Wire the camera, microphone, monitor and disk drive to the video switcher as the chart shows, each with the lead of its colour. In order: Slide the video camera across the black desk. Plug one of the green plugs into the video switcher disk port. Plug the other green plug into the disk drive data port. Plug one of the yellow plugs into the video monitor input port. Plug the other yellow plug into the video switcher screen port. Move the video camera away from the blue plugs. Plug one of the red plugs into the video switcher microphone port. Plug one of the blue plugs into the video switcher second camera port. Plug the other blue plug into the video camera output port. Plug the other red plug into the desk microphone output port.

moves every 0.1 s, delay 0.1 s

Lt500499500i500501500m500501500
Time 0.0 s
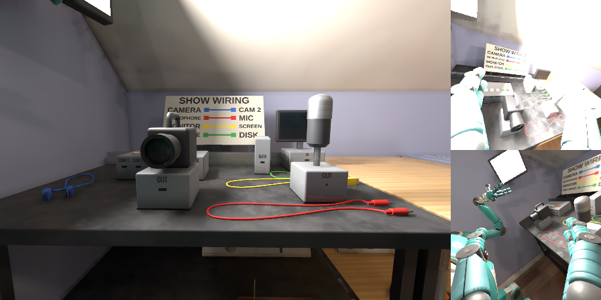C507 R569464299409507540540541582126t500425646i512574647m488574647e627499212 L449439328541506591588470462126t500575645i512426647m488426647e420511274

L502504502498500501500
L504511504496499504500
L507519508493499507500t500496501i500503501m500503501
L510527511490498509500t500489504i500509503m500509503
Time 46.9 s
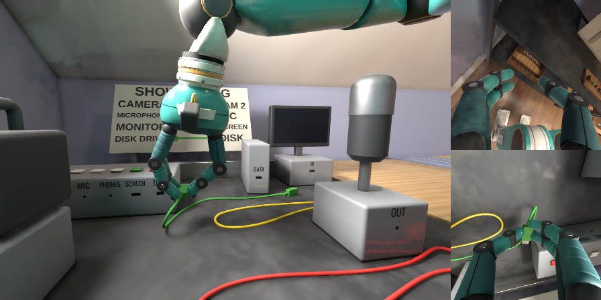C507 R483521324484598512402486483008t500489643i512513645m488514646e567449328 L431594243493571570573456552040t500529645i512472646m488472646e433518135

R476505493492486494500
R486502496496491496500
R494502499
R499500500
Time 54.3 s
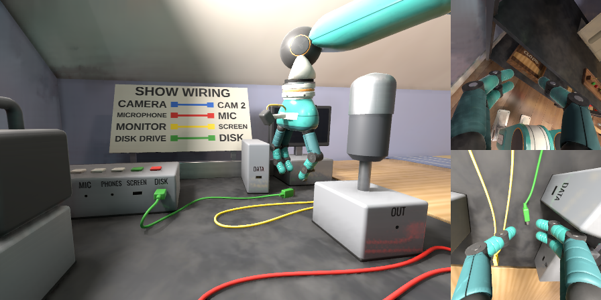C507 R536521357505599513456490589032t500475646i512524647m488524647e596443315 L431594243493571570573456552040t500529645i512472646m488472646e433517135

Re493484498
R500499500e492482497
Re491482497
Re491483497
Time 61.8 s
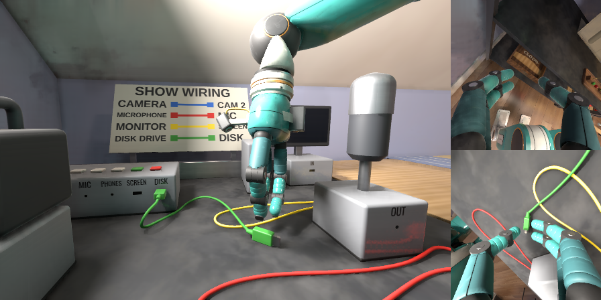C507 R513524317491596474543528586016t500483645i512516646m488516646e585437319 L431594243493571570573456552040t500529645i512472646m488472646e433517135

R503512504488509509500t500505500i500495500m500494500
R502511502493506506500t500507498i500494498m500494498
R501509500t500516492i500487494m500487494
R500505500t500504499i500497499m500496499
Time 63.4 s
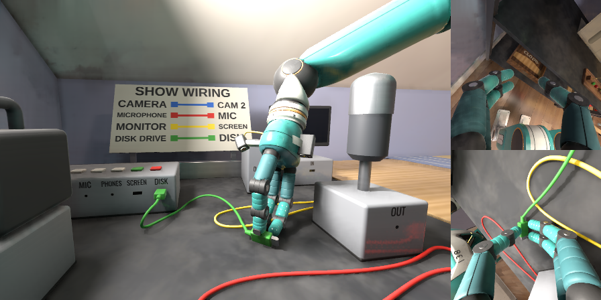C507 R513530316474588460549548573011t500484646i512512646m488512646e591445319 L431594243493571570573456552040t500529645i512472646m488472646e433517135

R497501495508500495500t500498500i500502500m500502500
R496501495511500492500t500500499m500502500
R496501495513500491500i500502500m500502500
R496501494514500491500
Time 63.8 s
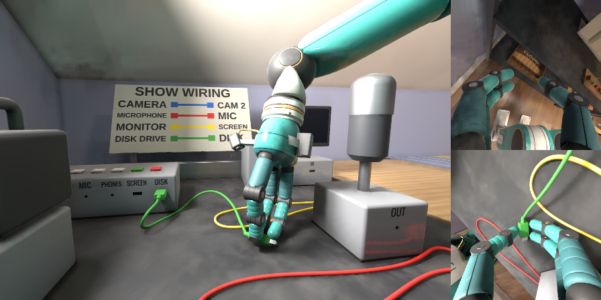C507 R512531315481594470552535578016t500481646i512514646m488514646e587441319 L431594243493571570573456552040t500529645i512472646m488472646e433517135

R496501494514500490500m500502500
R496501495515500490500t500501500m500501500
R496502496515500490500t500500501i500502500m500502500
R496501498510500494500t500500501
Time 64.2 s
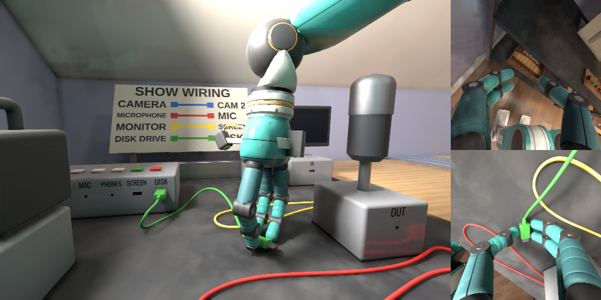C507 R511532313495599491555511583017t500481645i512516646m488516646e577434320 L431594243493571570573456552040t500529645i512472646m488472646e433517135

R496500500t500499500
Rt500500499
hold
hold
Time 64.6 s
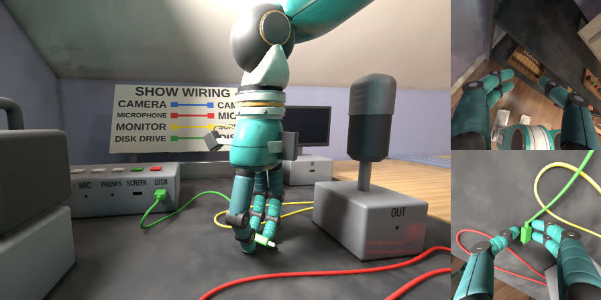C507 R509532313500600500555500584019t500481646i512518646m488517646e571431321 L431594243493571570573456552040t500529645i512472646m488472646e433518135

Rt500504500i500496500m500495500
R500500501
Rt500504500
R500500500t500504500i500496500m500495500
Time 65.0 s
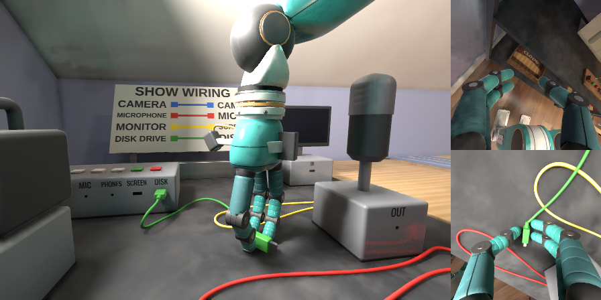C507 R509532313500600500555500584014t500484645i512515646m488515647e571432321 L431594243493571570573456552040t500529645i512472646m488472646e433517135

Rt500504500i500496500m500495500
Rt500504500i500496500m500495500
Rt500499500i500495500m500500499
Ri500495500
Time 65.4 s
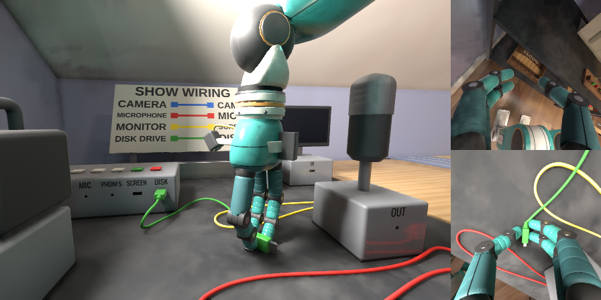C507 R509532313500600500555500584008t500487646i512512647m488511647e571432321 L431594243493571570573456552040t500529645i512472646m488472646e433517135

R500498500i500494500
R500493500i500494499
R500487500t500502499i500498499
R500482500t500512495i500491495m500492497e504489493
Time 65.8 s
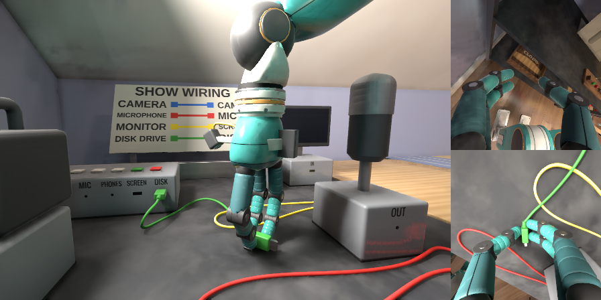C507 R509531313500600500555500584008t500485646i512508647m488512646e571431321 L431594243493571570573456552040t500529645i512472646m488472646e433517135

R500479500t500522489i500484491m500485493e507491493
R500480500t500529484i500477488m500479490e510499496
R500485500t500526485i500479489m500481491e509502498
R500493500t500522489i500482491m500484493e505503500
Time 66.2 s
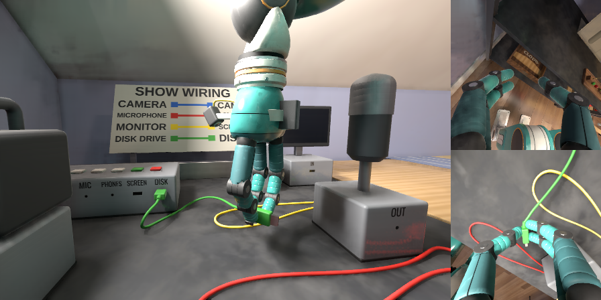C507 R509523313500600500555500584004t500488645i512507646m488510645e575428318 L431594243493571570573456552040t500529645i512472646m488472646e433517135

Re500501500
hold
hold
hold
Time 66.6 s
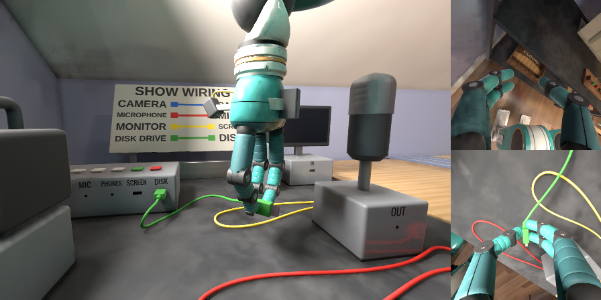C507 R509521313500600500555500584004t500488645i512507646m488510646e576428318 L431594243493571570573456552040t500529645i512472646m488472646e433517135

hold
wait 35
R500503500504498497500
R500505501509496494500
R500507501513494492500
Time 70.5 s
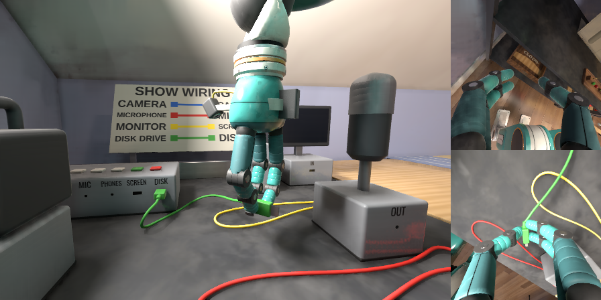C507 R509521313501600502554498584004t500488645i512507646m488510646e574428318 L431594243493571570573456552040t500529645i512472646m488472646e433517135

R501509501515493491500
R500510501516492491500
R500510501516492492500
R501512500513494494500
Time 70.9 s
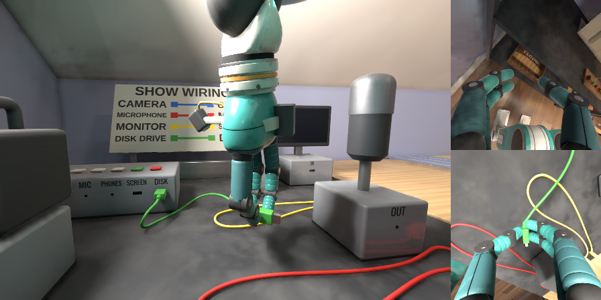C507 R510525315512596524543473586004t500488645i512507646m488510646e561425320 L431594243493571570573456552040t500529645i512472646m488472646e433517135

R501513500510496496500e474509505
R501511500506498498500e487514507
R500508500502499499500e496514507
R500504500
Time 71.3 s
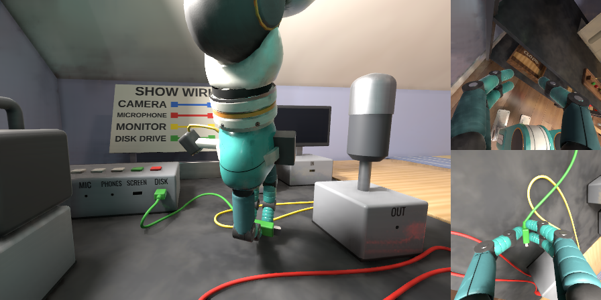C507 R510529315516591539535458583004t500488645i512507646m488510646e550428322 L431594243493571570573456552040t500529645i512472646m488472646e433517135

R500501500499500500500t500521489i500483491m500484493
R499500499495500502500t500516492i500488494m500489495
R499499499490500504500t500504498i500500498m500498499
R499499498490500505500t500495501i500509500m500506501
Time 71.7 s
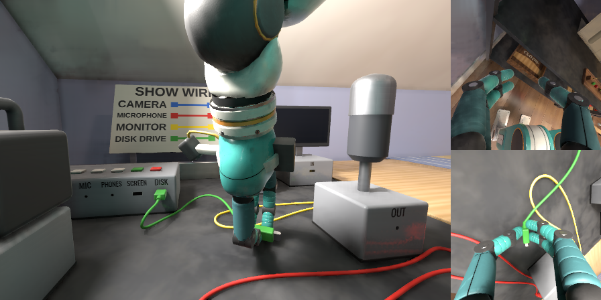C507 R510531315516592537535460585004t500488645i512508646m488510646e552431323 L431594243493571570573456552040t500529645i512472646m488472646e433518135

R499500496492500504500t500493501i500510500m500507501
R498500495t500493501i500510501m500507501
R498500496t500497501i500504501m500503501
R499499497501500499500m500501500
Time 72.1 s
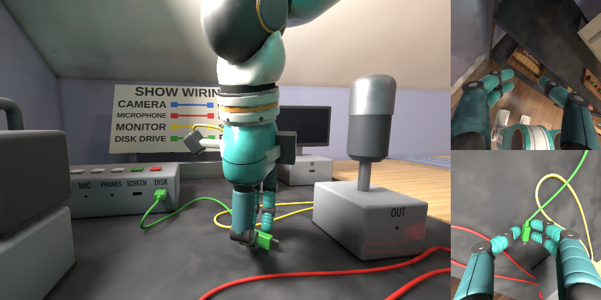C507 R509531313511596526537472589018t500482645i512517646m488517647e559431323 L431594243493571570573456552040t500529645i512472646m488472646e433518135

Rt500498500i500502500m500502500
R502500500497500502500
R504501503491500504500t500497500i500503500m500503500
R506502504483500507500m500503500
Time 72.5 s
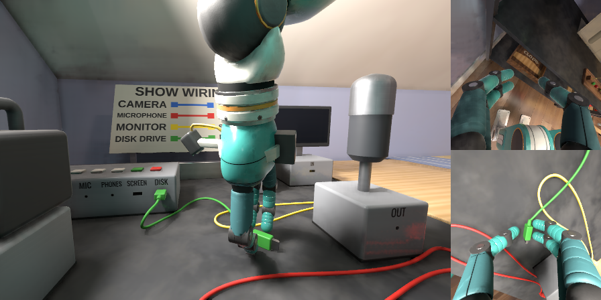C507 R509530312510596525537473589022t500480646i512519647m488519647e559431323 L431594243493571570573456552040t500529645i512472646m488472646e433518135

R506503505479500509500t500498500
R504502503485500506500
R501500501
hold
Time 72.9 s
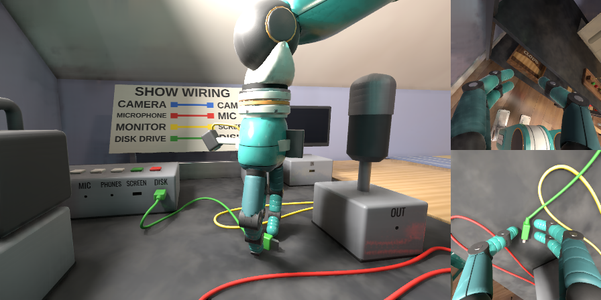C507 R511532313501600501539499592027t500478646i512521647m488522647e575436322 L431594243493571570573456552040t500529645i512472646m488472646e433517135

hold
R501494501498501502500t500501500i500499500m500499500
R501488502495503503500t500504500i500496500m500496500
R502488504490506505500t500508497i500494498m500493498
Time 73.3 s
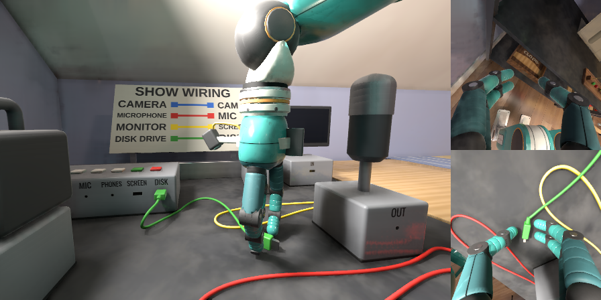C507 R511530313500600499539501592027t500477646i512521647m488522647e576436321 L431594243493571570573456552040t500529645i512472646m488472646e433517135

R502494506486508507500t500504500i500497500m500496500
R503498507485509509500t500504499i500497499m500496499
R504500507485508509500t500511496i500491497m500491497
R504503506486508509500t500503500i500496500m500496500
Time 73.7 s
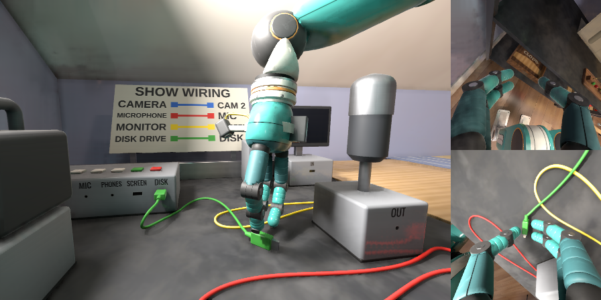C507 R512527315489598482548521585016t500483645i512517646m488516646e586439319 L431594243493571570573456552040t500529645i512472646m488472646e433518135

R503507505488507508500t500501501i500498501e512510497
R501508503493504505500t500499501i500501501m500500501
R500507501t500514494i500490496m500489496
R500504499t500503499i500497499m500497499
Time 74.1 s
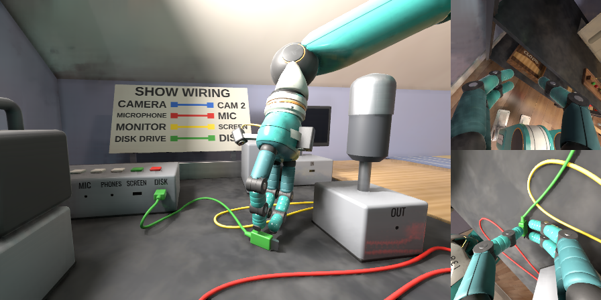C507 R512529317477591467552540575008t500487644i512513646m488512646e591443318 L431594243493571570573456552040t500529645i512472646m488472646e433517135

Rt500510496i500491497m500491497
Rt500492504i500505503m500506503
Rt500491505
R500502500t500489505
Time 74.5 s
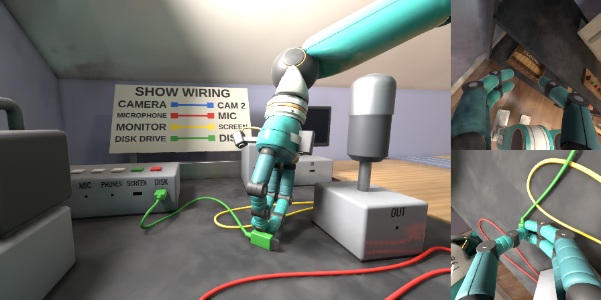C507 R512530316476591467552541575000t500494642i512506644m488506644e591444318 L431594243493571570573456552040t500529645i512472646m488472646e433518135

R500503500t500492504
Rt500494502
R499503498499500500500i500501500m500501500
R498504497499500501500t500496501i500502500m500502500
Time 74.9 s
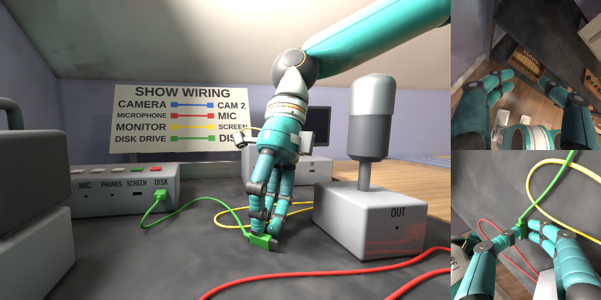C507 R512530317476591467552541575010t500484647i512512647m488512647e591444318 L431594243493571570573456552040t500529645i512472646m488472646e433518135

R497504496t500497500
R498503495i500502500m500502500
R497503495502500498500t500501499
R497502495505500495500i500502500
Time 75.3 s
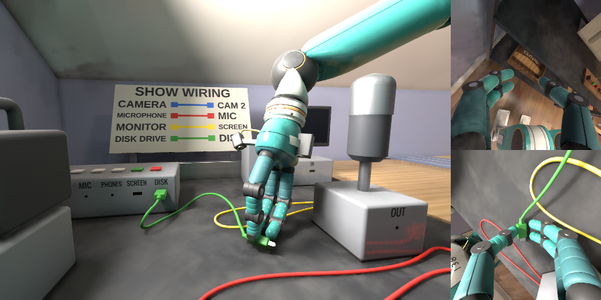C507 R511531315475591466551542575017t500480647i512514647m488514647e591444318 L431594243493571570573456552040t500529645i512472646m488472646e433518135

R496501495509500494500t500502499i500501500m500501500
R496501495511500492500t500502499i500502500m500502500
R496502494513500491500t500502499i500501500
R496502494514501490500t500502499i500499500m500499500
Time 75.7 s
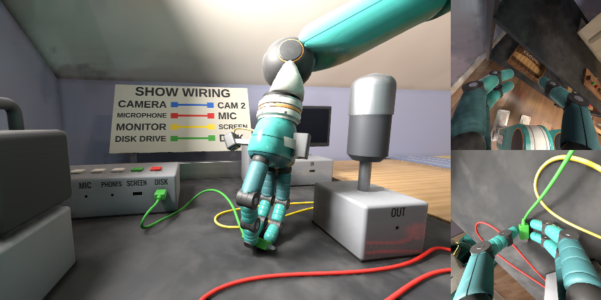C507 R510531313483596477555529579017t500481646i512515647m488515647e586441320 L431594243493571570573456552040t500529645i512472646m488472646e433518135

R496502494514501489500t500502499m500499500
R496502495514500490500t500507498i500495499m500496499
R498502497509500494500t500511496i500492497m500492497e477489502
Rt500512495i500491496m500491496
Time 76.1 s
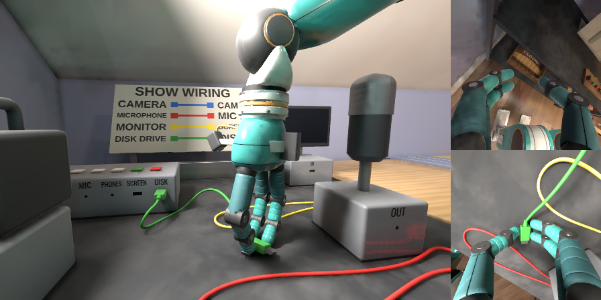C507 R509532312498600498557503582014t500483645i512515647m488514646e573435322 L431594243493571570573456552040t500529645i512472646m488472646e433518135

Rt500506498i500495498m500495498
Rt500507497i500495498m500494498
Rt500514494i500490496m500489496
Rt500521489i500484493m500483493
